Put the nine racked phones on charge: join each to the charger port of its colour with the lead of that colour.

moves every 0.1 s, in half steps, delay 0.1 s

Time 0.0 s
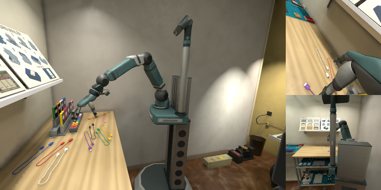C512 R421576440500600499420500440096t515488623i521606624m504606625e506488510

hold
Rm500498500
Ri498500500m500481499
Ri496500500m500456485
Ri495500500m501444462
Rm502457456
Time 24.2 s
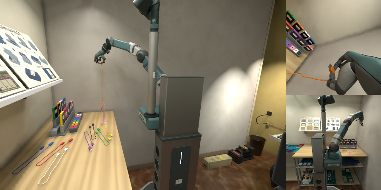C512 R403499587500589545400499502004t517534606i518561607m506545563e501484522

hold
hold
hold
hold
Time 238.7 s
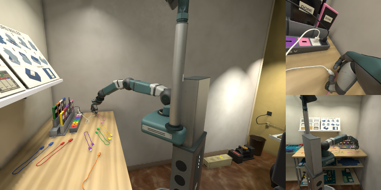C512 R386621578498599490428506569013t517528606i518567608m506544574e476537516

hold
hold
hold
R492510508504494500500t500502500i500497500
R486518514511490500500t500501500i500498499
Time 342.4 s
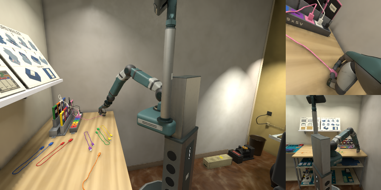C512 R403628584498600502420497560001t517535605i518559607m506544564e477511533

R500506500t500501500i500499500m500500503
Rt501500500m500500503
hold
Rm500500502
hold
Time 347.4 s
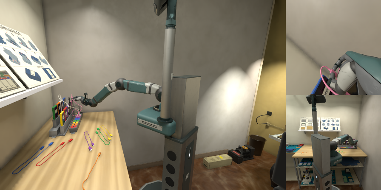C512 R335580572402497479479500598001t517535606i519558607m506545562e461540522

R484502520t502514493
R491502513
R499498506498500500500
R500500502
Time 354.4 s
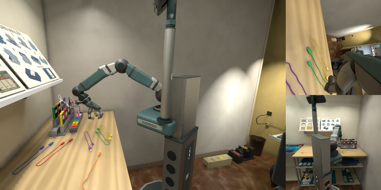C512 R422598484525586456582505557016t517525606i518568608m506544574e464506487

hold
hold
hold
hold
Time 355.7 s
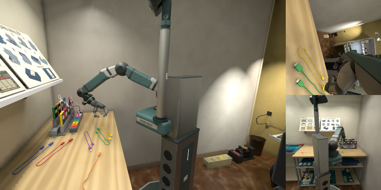C512 R427598503523585452590500543016t517525606i518568608m506544574e466507500

R501500502 B500500425
B500500425
B500500429
B500500434
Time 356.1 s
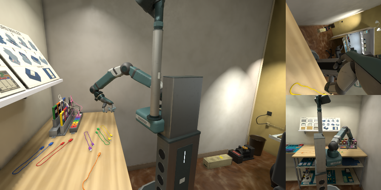C512 R435598530512585448597500522016t517525606i518568608m506544574e473507518

B500500442
B500500452
R500500497 B500500465
B500500478
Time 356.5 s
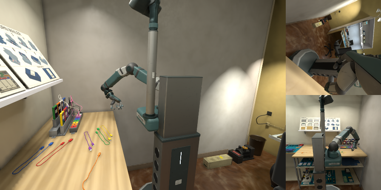C512 R447598549503585447600500505016t517525606i518568608m506544574e482507531

R497500497 B499500491
R497500497 B492500498
B478500501
B463500501
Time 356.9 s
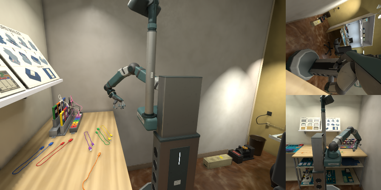C512 R450599551501585447600499501016t517525606i518568608m506544574e485507530

B451500501
B445500500
B442500500
B445500500
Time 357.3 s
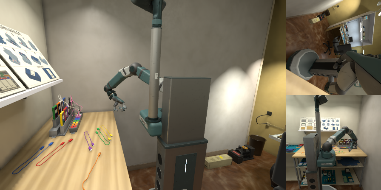C512 R456598530501585447600499501016t517525606i518568608m506544574e491507508

B452500500
B465500500
B479500500
B493500503
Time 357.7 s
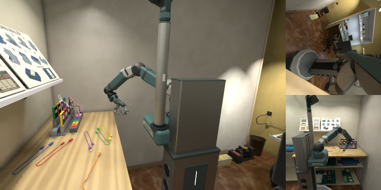C512 R461598511501585447600500501016t517525606i518568608m506544574e495507492

B500500514
B501500530
B500500547
R498498494500498500500 B500500559
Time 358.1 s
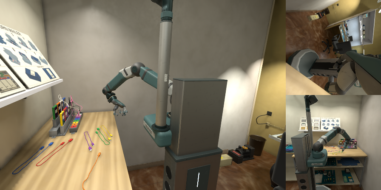C512 R458599508503585447600500505016t517525606i518568608m506544574e493507489

B500500565
B500500566
B500500561
B500500552
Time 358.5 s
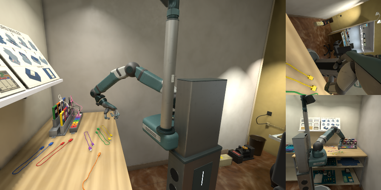C512 R446598487513585448597500524016t517525606i518568608m506544574e484507476

B500500538
B500500521
R501500504
R502500506
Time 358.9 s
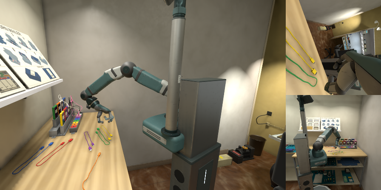C512 R441598472519585450593500536016t517525606i518568608m506544574e479507466

hold
R501500502500500500500
hold
hold
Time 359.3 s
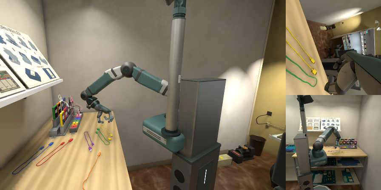C512 R441598473519585450594500535016t517525606i518568608m506544574e480507466

R491506480501494504500
R479516459503488508500
R469524437502484510500
R465528426502480512500
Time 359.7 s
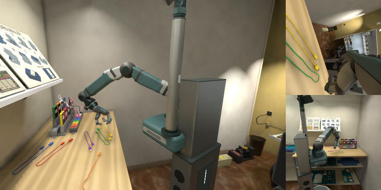C512 R438601467519586452591503540016t517525606i518568608m506544574e479507463

R466528419500480513500
R470528417501478515500
R475528418501480515500
R478528423500482513500
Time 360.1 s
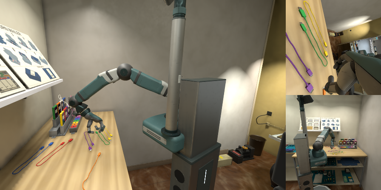C512 R430608447518588456582511556016t517525606i518568608m506544574e475511449

R484534444499486509500
R490540465498490507500
R495544487
R499542496
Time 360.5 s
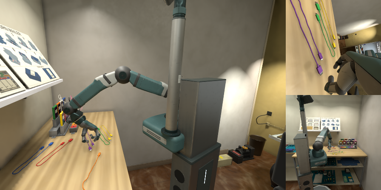C512 R427615437517589457577515562016t517525606i518568608m506544574e474514444

R501528502
hold
hold
hold
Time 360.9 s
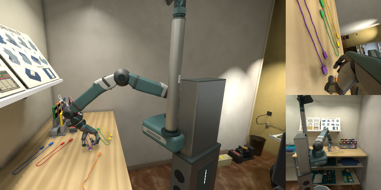C512 R427620437517589457577516562016t517525606i518568608m506544574e473517443

hold
R492508507502502487500t500504500i500496500
R483518512501504474500t500502499i500498499
R481526513501504474500t500504500i500497500
R489526510501502480500t500501499i500499499
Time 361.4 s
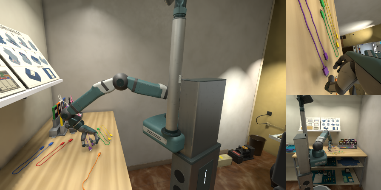C512 R426622439524587457579508561012t517528606i518566608m506544574e469526444

R498524507500502489500t500501500i500499500
R499524504i500498500
Rt500499501i500501501
R500506500t500501500i500498500m500500499
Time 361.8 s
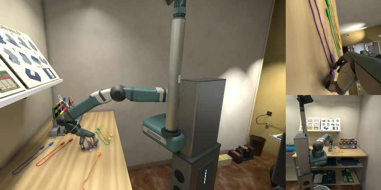C512 R425627440532585458580500560010t517529606i518565607m506544574e467540445

Rt500503499i500496499m500500497
hold
Rt501503499m500500497
Ri500497500m500500497
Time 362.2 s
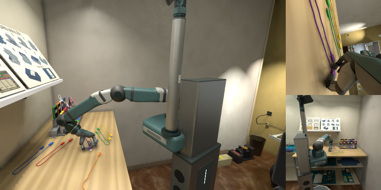C512 R425627440532585458580500560006t517532605i518562606m507544571e467540445

Rm500500497
Rt500502500m500500497
Ri500497500m500500497
Rt500502500m500500497
R500502500m500500497
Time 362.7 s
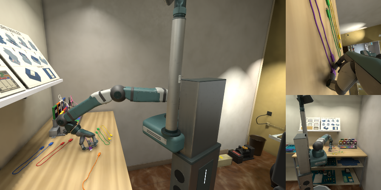C512 R425627440532585458580500560005t517533605i518561606m507544566e467540445

R500500500i500497500m500500497
Rt501503500
Rm500501498
hold
hold
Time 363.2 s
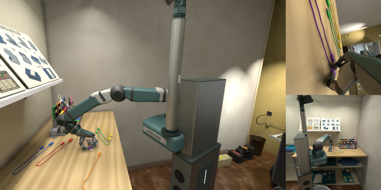C512 R425627440532585458580500560004t517533606i518561607m507545563e467540445

Ri501496499
hold
hold
R500478500t501507497i501494498m500500501
R501454502t501511495i501490495
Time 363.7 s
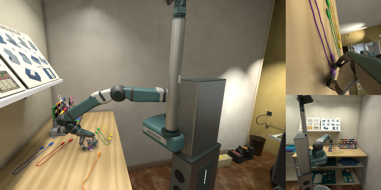C512 R425625440532585458580500560005t518533606i519560607m507545563e467539445

R504432505496498501500t501509496i501492497
R507422508491494505500t501505497i501495498
R514410514483488512500t501506497m500500499
R519402523475480518500t501507496i501494497
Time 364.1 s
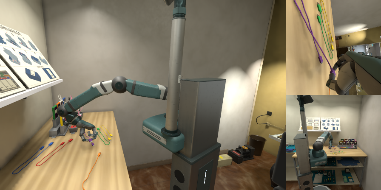C512 R426609442529583453577508563005t518533606i518560607m507545563e471521447

R521398529470474522500t500509496i501492496
R517400530468470524500t501510495i502491496
R510408528470466528500t501511494i502490495
R503418526470462530500t501512493i502489494
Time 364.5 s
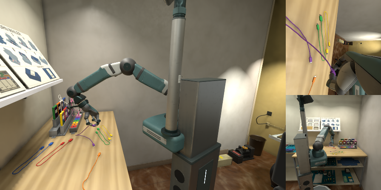C512 R429587448526576441558537573004t518533606i519560607m507545563e483498452

R498428524475460530500
R494436524479458529500t501513493i502488494
R489440523481456530500
R489442523484456531500
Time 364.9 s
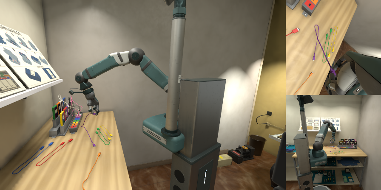C512 R429574453528572436527557577004t518533606i518560607m507545562e491489454

R489442523487454530500
R489442523492454531500
R489444523494452530500
R491444522498452529500
